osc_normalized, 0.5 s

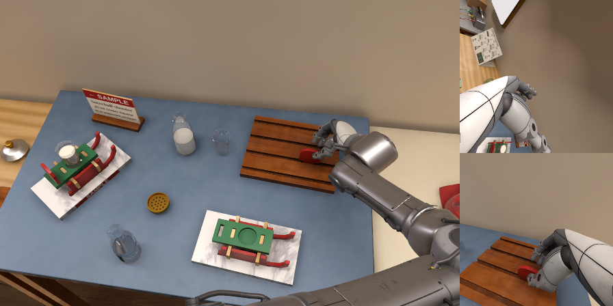R 611 -532 92, 17 44 -88, 94 -34 1, 26, tips 15 29 134, 26 71 135, 7 71 135, -11 43 71. L 551 348 654, 58 -80 -17, -72 -60 35, 104, tips 9 10 133, 25 -112 135, 6 -113 135, -11 -113 131. Camera 28 -282 996, 55 -2 -83, -11 -99 -5

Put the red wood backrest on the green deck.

[0.004, 0.002, -0.172, 0.000, 0.000, 0.000, 0.77, -0.002, 0.023, 0.000, 0.002, -0.047, 0.002, 0.000, -0.039, 0.002, 0.000, 0.000, 0.000, 0.003, 0.000, -0.001, 0.000, 0.000, 0.000, -1.00, 0.000, 0.000, 0.000, 0.000, 0.000, 0.000, 0.000, 0.000, 0.000, 0.000, 0.000, 0.000]
